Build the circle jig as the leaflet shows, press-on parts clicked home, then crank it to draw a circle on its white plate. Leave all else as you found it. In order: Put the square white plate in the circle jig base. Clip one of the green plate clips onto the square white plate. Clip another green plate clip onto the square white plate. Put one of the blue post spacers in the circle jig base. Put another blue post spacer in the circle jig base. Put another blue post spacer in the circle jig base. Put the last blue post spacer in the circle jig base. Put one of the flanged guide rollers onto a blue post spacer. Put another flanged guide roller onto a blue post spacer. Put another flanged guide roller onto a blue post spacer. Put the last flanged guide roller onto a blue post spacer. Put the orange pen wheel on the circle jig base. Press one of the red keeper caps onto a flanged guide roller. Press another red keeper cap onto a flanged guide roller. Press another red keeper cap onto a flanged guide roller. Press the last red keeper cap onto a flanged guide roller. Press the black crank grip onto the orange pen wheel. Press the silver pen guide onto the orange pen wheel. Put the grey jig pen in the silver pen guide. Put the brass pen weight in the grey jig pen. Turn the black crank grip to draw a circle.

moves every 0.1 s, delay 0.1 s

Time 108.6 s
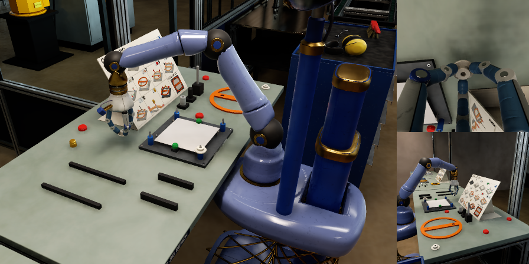C532 R437668530499600501453499588023t500482646i518510647m482510647e518592534

R541485486t500517491i477487486m523487486
R537492497t500518491i476487485m524486485
R528499508t500518490i475486484m525486484
R517502511
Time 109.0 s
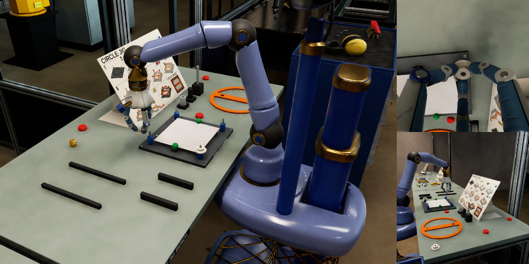C532 R455662524499600501453499588023t500482646i518510647m482510647e535583526

R507502506t500520489i473485482m527485482
hold
hold
hold
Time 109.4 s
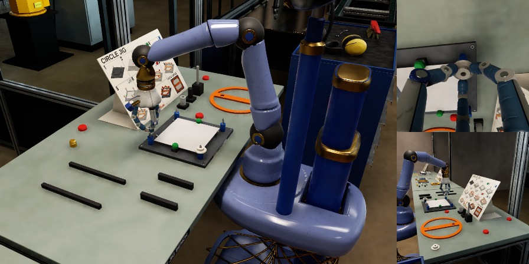C532 R459663526500600500453500588023t500482646i518510647m482510647e539582525

R500500500
R501502501
R501504501
R500504501
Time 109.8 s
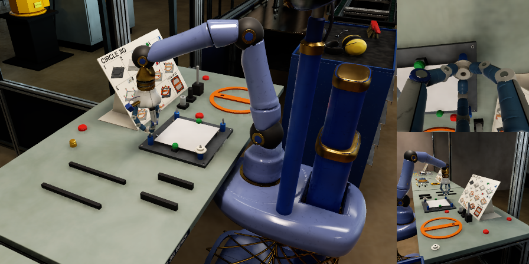C532 R459664527500600500453500588023t500482646i518510647m482510647e538582525

R500505500
R500507500
R500509500
R500510500
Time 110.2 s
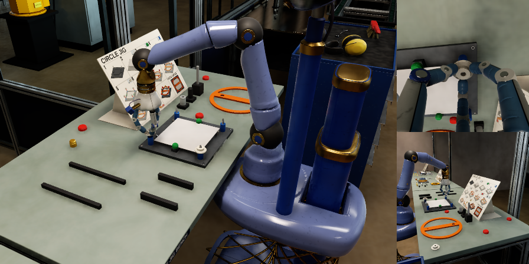C532 R459667527500600500453500588023t500482646i518510647m482510647e538582525

R500508500
R500505500
hold
hold
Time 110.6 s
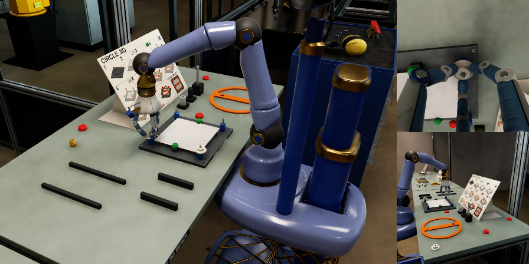C532 R459669526500600500453500588023t500482646i518510647m482510647e537583526

hold
Rt500514493i480489488m520489488
R500501501t500501498i494497496m506496496
Rt500492501i504502500m496502500
Rt500491501i505504500m495504500
Rt500491501i506504501m494505501
Rt500496500i504503500m496503500
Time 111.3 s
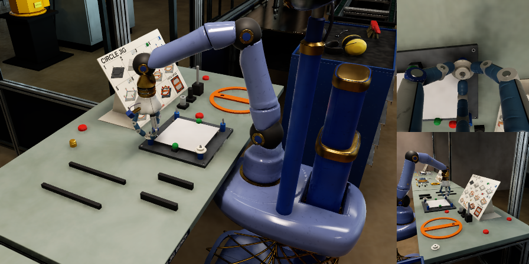C532 R459670527500600500453500588033t500475647i521512646m479512646e537583526

Ri501501500
R500498500t500501500
R500489500m500499500
R500480500
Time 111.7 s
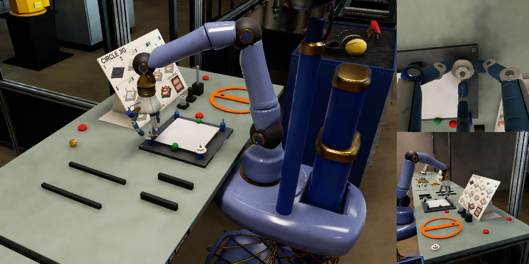C532 R459669527500600500453500588038t500473646i523514646m477514646e537583526

R500478500
R500481500
R500489500
hold
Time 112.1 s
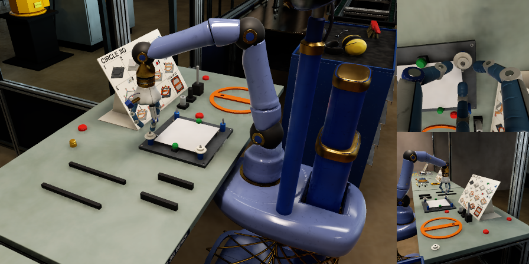C532 R459660527500600500453500588037t500473647i523514646m477513646e539582524

hold
hold
B500501500
B500504500
B500511500
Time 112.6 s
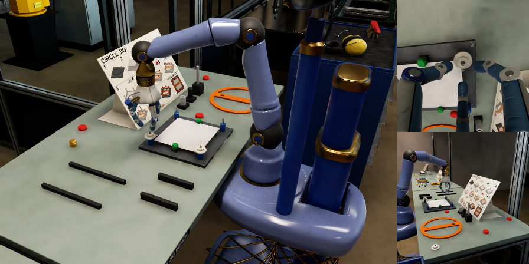C532 R459660526500600500453500588037t500473647i523514646m477513646e539582524

B500519500
B500527500
B500533499
B500539499
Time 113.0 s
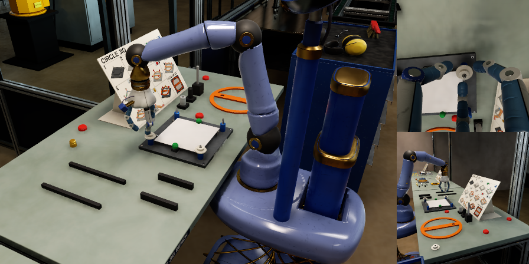C532 R455660518500600500453500588037t500473647i523514646m477513646e536582517

B500544500
B500547500
B500549499
B500551499
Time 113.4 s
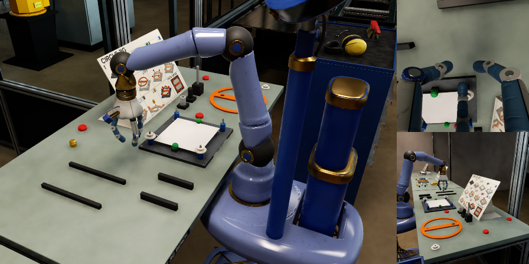C532 R446660500500600500453500588037t500473647i523514646m477513646e527582500

B499551499
B499549500
B500546500
B500542499
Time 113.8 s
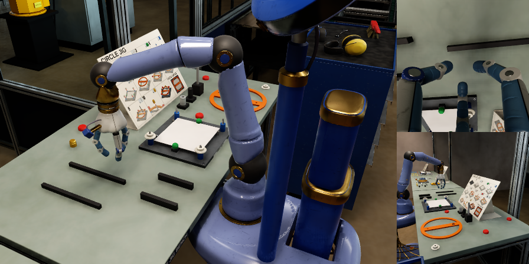C532 R437660480500600500453500588037t500473647i523514646m477513646e518582480

B500536499
B500530500
B500523500
B500515500
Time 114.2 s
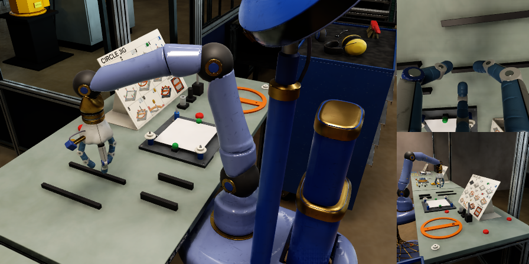C532 R430660467500600500453500588037t500473647i523514646m477513646e511582466

B500508500
hold
hold
hold
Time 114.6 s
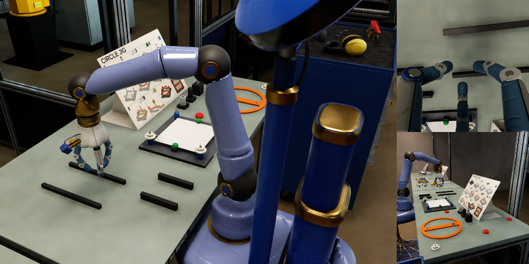C532 R429660464500600500453500588037t500473647i523514646m477513646e509582462

R493502516501493501500t500504500i497498500m503499500
R485504534503485503500t500505500i496497500m504498500
R481506545504481503500t500505500
R480506548504479503500t500505500i496498500m504498500
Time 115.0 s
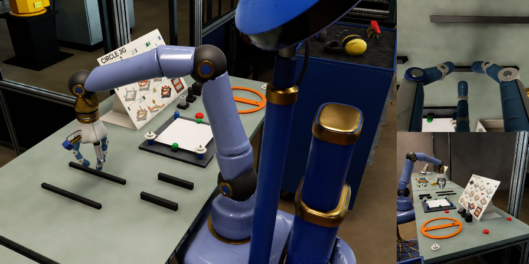C532 R425661474497600503441496580031t500477647i521512647m479512646e507583465

R479507549505478504500t500505500i496498500m504498500
R479507550506478504500t500505500i496498500
R478506550506478503500t500505500i496497500m504498500
R478506551506478503500t500505500i496497500m504498500
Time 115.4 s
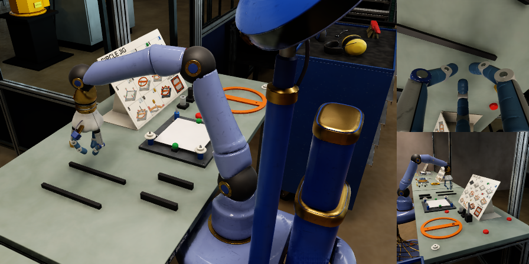C532 R416664496491599508418488556021t500483647i516510647m483510646e500587474

R479507551507479503500t500505500i496498500m504498500
R479507550507479503500t500505500i495498500m504498500
R478507550508478502500t500505500i495498500m504497500
R478506550508478502500t500505500i495497500m504497500e486523527
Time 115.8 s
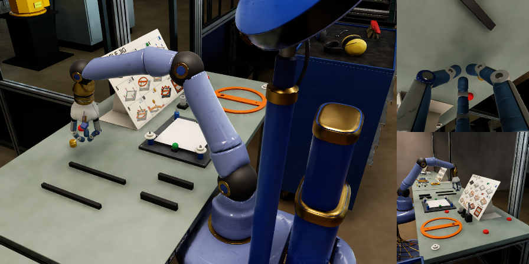C532 R406667519485598513405482525010t500489647i512507647m487508646e493594486

R478506549508479502500t500505500i495497500m504497500e486526527
R479507550509480502500t500505500i495497500m504498500
R479507548509480501500i495497500m504498500
R480506545509481501500m505497500
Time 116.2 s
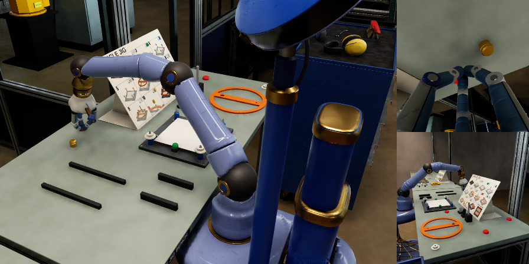C532 R397670541479596518402480492001t500494647i507505648m491505647e486606497

R482505539508483501500i497497498m502499499
R486503532507487500500t500506497i493495496m505497497
R492502519504493500500t500505497
R496501506502497501500t500506497i493495496m506497497
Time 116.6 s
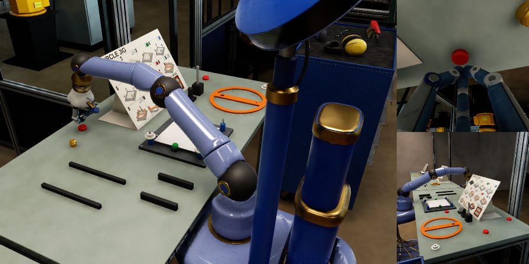C532 R390672557475594522407483469000t500494648i507504648m493505647e477620503

hold
hold
R501503500
R502506500t500505497i493496496
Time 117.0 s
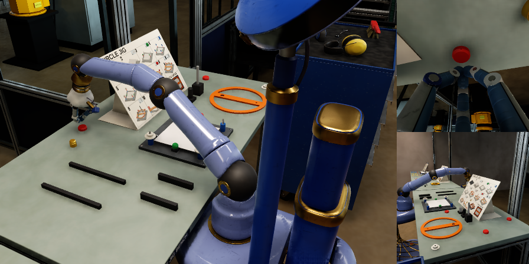C532 R390672557474594523407482467000t500494647i506504648m493505647e477622504

R502508500
R502508500i494496496
R501508500500501500500
R501507500
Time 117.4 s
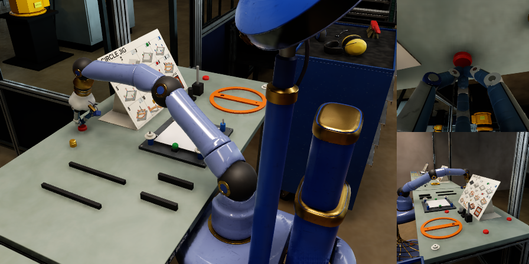C532 R391675557474594523407482467000t500494647i506504648m493505647e478621504

R500504500t500504497
Rt500504498i494496497m505497497
Rt500507496i490494494m509495495
Rt500508496m509494494
R501501499i490493494
R503501494t500508496
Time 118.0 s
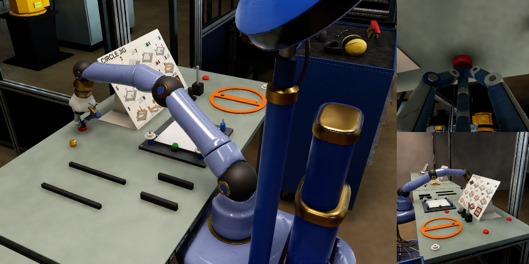C532 R391677557474594523407482468000t500494647i506505647m493504647e479620505

R505502488t500509496i490493494
R507501482
R509501477
R511502475
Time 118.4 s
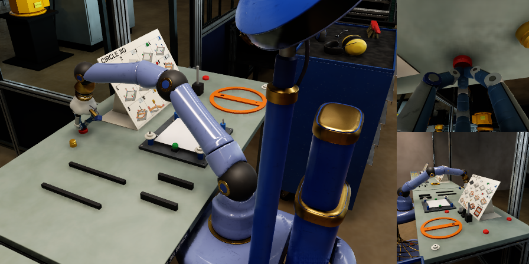C532 R393677551474594524407482468000t500495647i505505647m493505647e482615503

R512502473i490492494m509494495
R512502472
R511502472
R511502473
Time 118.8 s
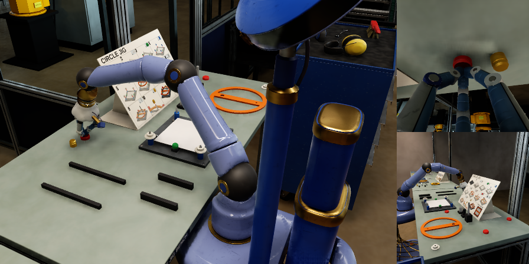C532 R398677540474593524407482468000t500495647i505505647m493505647e489605498

R512502473e512486490
R512502472e512487490
R511502472
R511502473
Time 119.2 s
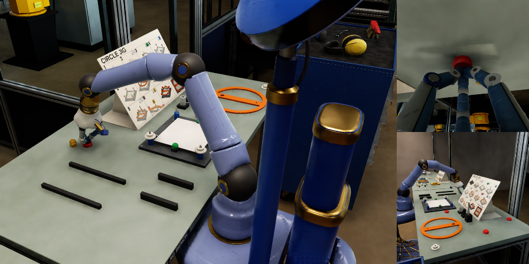C532 R403677528474593524407482468000t500495647i505505647m493505647e494598493

R511502474
R509502477
R507502482
R504502489
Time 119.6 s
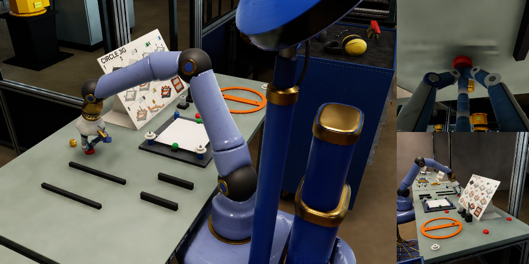C532 R407677517474593524407482467000t500495647i505505647m493505647e498593487

hold
hold
hold
R501490504503498497500t500507497
R503479508508496493500t500502498i496495496m504497496
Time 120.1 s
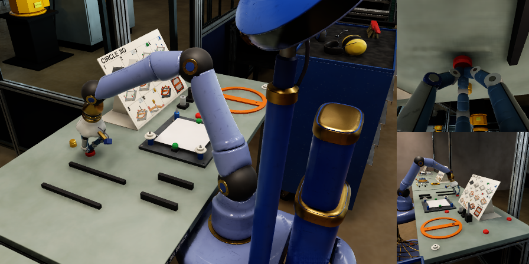C532 R408677515474594523407482468000t500495647i505505647m493505647e499592485

R505478514515494487500t500491499i506502498m495502499
R507483519520492482500t500485499i512506499m489506500
R508486522522491479500t500485500i513506500m489507501
R509486523523491477500i510505501
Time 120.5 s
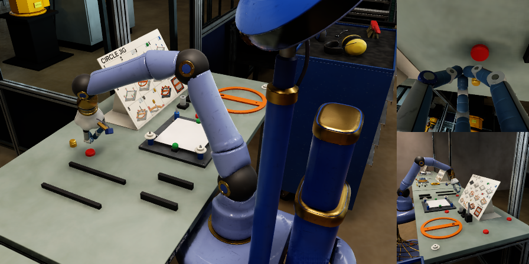C532 R411669522488591540409507458007t500488646i509506646m490506646e496592482

R509487523523492475500
R509487523522492474500
R509487523521493474500m499500500
R509487523520494473500
